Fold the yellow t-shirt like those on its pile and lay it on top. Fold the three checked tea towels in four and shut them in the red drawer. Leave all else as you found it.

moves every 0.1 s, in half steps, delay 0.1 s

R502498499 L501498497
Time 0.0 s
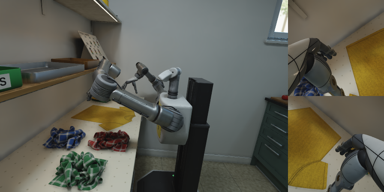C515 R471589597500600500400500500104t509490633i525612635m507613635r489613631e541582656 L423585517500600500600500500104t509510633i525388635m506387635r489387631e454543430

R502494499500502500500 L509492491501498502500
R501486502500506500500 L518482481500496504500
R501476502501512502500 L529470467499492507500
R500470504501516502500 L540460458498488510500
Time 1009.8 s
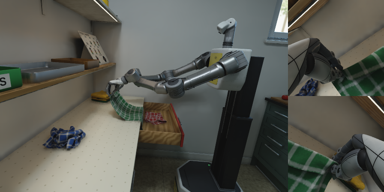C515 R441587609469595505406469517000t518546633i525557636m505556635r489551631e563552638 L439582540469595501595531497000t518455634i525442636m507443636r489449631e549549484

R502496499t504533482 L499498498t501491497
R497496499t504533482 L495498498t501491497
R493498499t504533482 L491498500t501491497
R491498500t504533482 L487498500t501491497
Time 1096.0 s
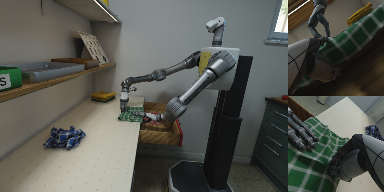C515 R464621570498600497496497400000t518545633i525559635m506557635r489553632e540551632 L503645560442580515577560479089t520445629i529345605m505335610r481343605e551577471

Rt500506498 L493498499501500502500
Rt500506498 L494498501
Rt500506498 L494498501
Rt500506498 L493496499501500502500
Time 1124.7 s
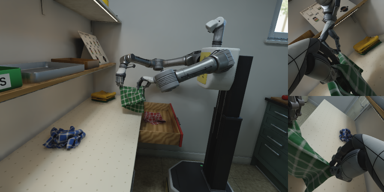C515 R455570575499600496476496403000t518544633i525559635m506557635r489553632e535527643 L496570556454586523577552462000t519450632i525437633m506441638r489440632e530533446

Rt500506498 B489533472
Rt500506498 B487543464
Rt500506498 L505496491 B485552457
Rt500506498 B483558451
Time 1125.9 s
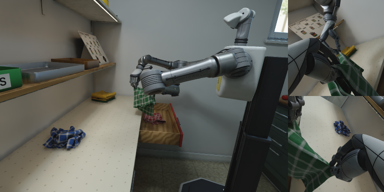C515 R485570574498600497444497417000t518544633i525559635m506557635r489553632e583527611 L517570541465585538558552438000t519450632i525437633m506441638r489440632e511533428

Rt500506498
Rt500506498
Rt500506498
Rt500506498
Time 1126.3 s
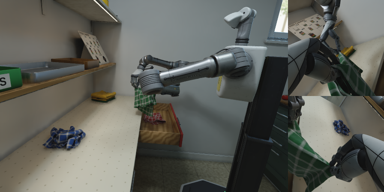C515 R486570575498600497442496418000t518544633i525559635m506557635r489553632e586527608 L517570541465586538557552436000t519450632i525437633m506441638r489440632e509533427

Rt500506498
Rt500506498
Rt500506498
Rt500506498
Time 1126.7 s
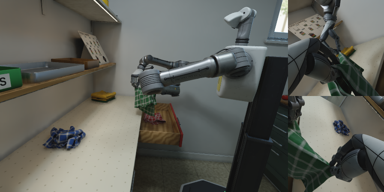C515 R487570574498600497442497418000t518544633i525559635m506557635r489553632e586527608 L518570541465585538557552437000t519450632i525437633m506441638r489440632e509533427

Rt500506498
Rt500506498
Rt500506498
Rt500506498
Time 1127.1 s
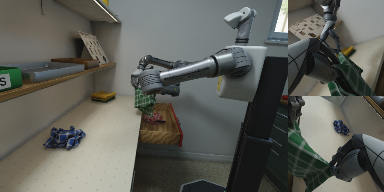C515 R486570574498600497442496418000t518544633i525559635m506557635r489553632e586527608 L517570541465586538557552436000t519450632i525437633m506441638r489440632e509533427

Rt500506498
Rt500506498
Rt500506498
Rt500506498
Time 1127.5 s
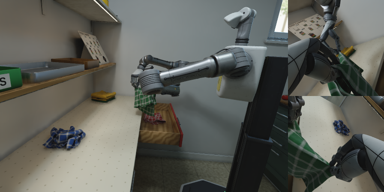C515 R486570574498600497442497418000t518544633i525559635m506557635r489553632e586527608 L517570541465586538557552436000t519450632i525437633m506441638r489440632e509533427

Rt500506498
Rt500506498
Rt500506498
Rt500506498
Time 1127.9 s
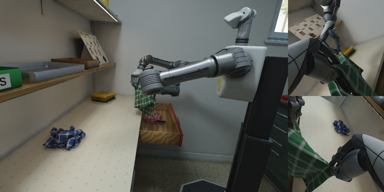C515 R486570574498600497442497418000t518544633i525559635m506557635r489553632e586527608 L517570541465586538557552436000t519450632i525437633m506441638r489440632e509533427

Rt500506498
Rt500506498
Rt500506498
Rt500506498
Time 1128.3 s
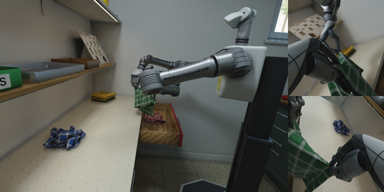C515 R486570574498600497442497418000t518544633i525559635m506557635r489553632e586527608 L517570541465586538557552436000t519450632i525437633m506441638r489440632e509533427

Rt500506498
Rt500506498
Rt500506498
Rt500506498
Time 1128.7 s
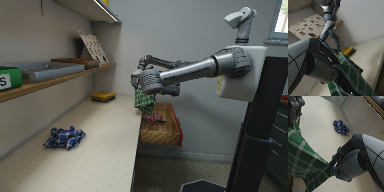C515 R486570574498600497442497418000t518544633i525559635m506557635r489553632e586527608 L517570541465586538557552436000t519450632i525437633m506441638r489440632e509533427

Rt500506498
Rt500506498
Rt500506498
Rt500506498
Rt500506498 L501498497
R498498501500504500500t500506498 L494498496500504500500
R495500504501508502500t500506498 L484500494498508501500
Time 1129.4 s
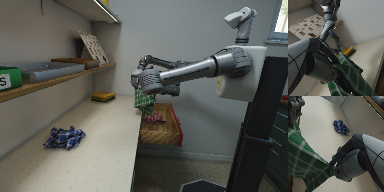C515 R486570574498600497442497418000t518544633i525559635m506557635r489553632e586527608 L517570541465586538557552436000t519450632i525437633m506441638r489440632e509533427

R490500507499512503500t500506498 L473500493498512501500
R485502511500516504500t500506498 L462500493496514500500
R483502512500520504500t500506498 L455500492496518500500
R482502515500522504500t500506498 L453500493496520502500e496464462
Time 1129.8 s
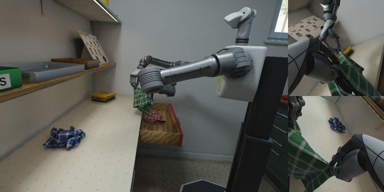C515 R484570576496600497436495424000t518544633i525559635m506557635r489553632e587528608 L512571540468586539552551431000t519450632i525437633m506441638r489440632e508529421

R482500515500522504500t500506498 L450500492496520502500e497464469
R483500512501522506500t500506498 L448500493496520500500e498468472
R483500510501522506500t500507498 L449500495496520500500e499472478
R483498510500522504500t500507498 L450498496496520500500
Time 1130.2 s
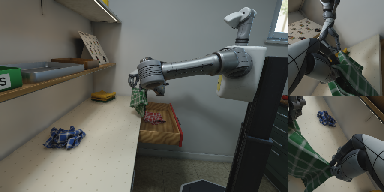C515 R479571579493600497424493435000t518544633i525559635m506557635r489553632e588529608 L501571539473587540540548422000t519450632i525437633m506441638r489440632e508521414

R483498512500522504500t500507498 L450496496495520502500
R485498511500522504500t500507498m500497499 L448496497495520502500
R484498509498522505500t500507498i498493498r500499500 L449496499494518501500
R484498509498522505500t500507498 L447496500495518502500
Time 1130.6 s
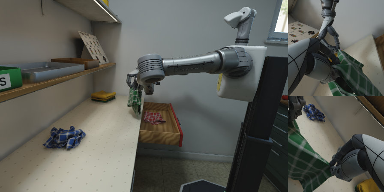C515 R475571582490599498415490449000t518545633i525559635m507557635r489553632e588530608 L490571539478589540528545415000t519450632i525437633m506441638r489440632e507516412

R486498508500522504500t500507498m500496499 L447496500495520502500i498508497
R485498507500522504500t500508497i499492497r500499500 L447496500495520502500
R485498505498520505500t500508497 L446496498493518503500
R486498502498520505500t500508497 L447496500493518503500i499508497
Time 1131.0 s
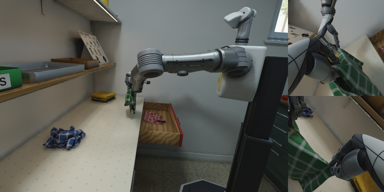C515 R471571584487599499408487464000t518544634i525559636m507557635r489552632e587532607 L478571539483590539514542410000t519451632i525437633m506441638r489440632e506511415

R485498505498522505500t500509497m499496498 L444496502493518503500m500506497
R482498504498522505500t500509497 L440498503493518503500
R479498503497522503500t500509497 L434496506491518504500
R479500503497522503500t500509497 L433496508491518504500
